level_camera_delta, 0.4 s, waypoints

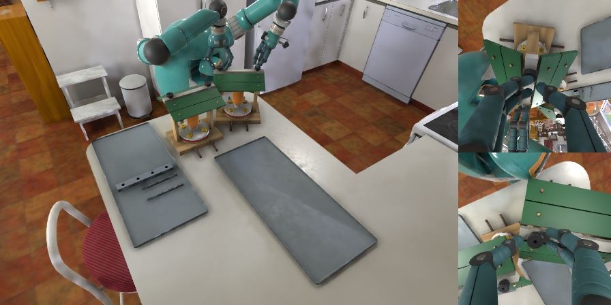R -44 609 1193, 0 100 0, 97 0 23, 36, tips 0 -27 145, 12 26 146, -12 26 146. L 124 593 1184, -42 91 -3, 8 1 -100, 4, tips 0 11 146, 12 -10 146, -12 -10 146. Base. Camera 874, 0 69 72, 100 0 0

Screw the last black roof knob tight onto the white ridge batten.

R500499499500500500478t500511500i500489500m500488500 L500503500500500500502t500500499i500497502m500500500 B500500500
